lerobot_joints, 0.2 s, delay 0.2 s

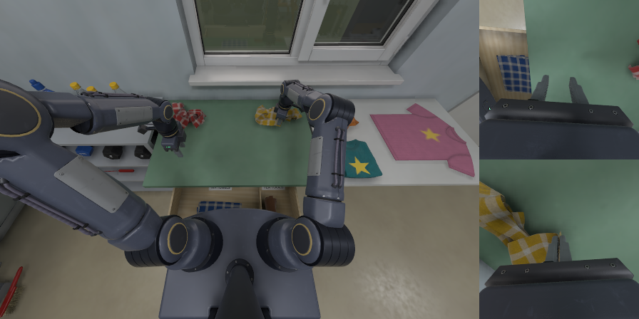R joints 2 67 -2 47 -21 64 -61, 667 -223 804, 4 0 -100, -92 39 -4, 2. L joints 3 20 2 112 -27 51 -74, 412 249 911, 0 0 -100, 100 0 0, 40. Torso joints 485. Base. Head 0 60. Camera 40 0 1481, 50 0 -87, 0 -100 0
{"right_j1.pos": 1.6, "right_j2.pos": 67.4, "right_j3.pos": -1.6, "right_j4.pos": 47.1, "right_j5.pos": -20.8, "right_j6.pos": 63.8, "right_j7.pos": -60.9, "right_grip.pos": 2, "left_j1.pos": 3.5, "left_j2.pos": 19.9, "left_j3.pos": 2.0, "left_j4.pos": 111.7, "left_j5.pos": -27.0, "left_j6.pos": 50.7, "left_j7.pos": -73.8, "left_grip.pos": 36, "t1.pos": 484.5, "forward.pos": 0.0, "left.pos": 0.0, "turn_left.pos": 0.0, "pan.pos": 0.0, "tilt.pos": 60.2}

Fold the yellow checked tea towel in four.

{"right_j1.pos": -0.4, "right_j2.pos": 59.0, "right_j3.pos": -1.2, "right_j4.pos": 56.1, "right_j5.pos": -21.4, "right_j6.pos": 61.6, "right_j7.pos": -60.9, "right_grip.pos": 0, "left_j1.pos": 3.5, "left_j2.pos": 19.9, "left_j3.pos": 2.0, "left_j4.pos": 111.7, "left_j5.pos": -27.0, "left_j6.pos": 50.6, "left_j7.pos": -73.8, "left_grip.pos": 36, "t1.pos": 484.6, "forward.pos": -0.2, "left.pos": 0.0, "turn_left.pos": 0.0, "pan.pos": 0.0, "tilt.pos": 60.2}
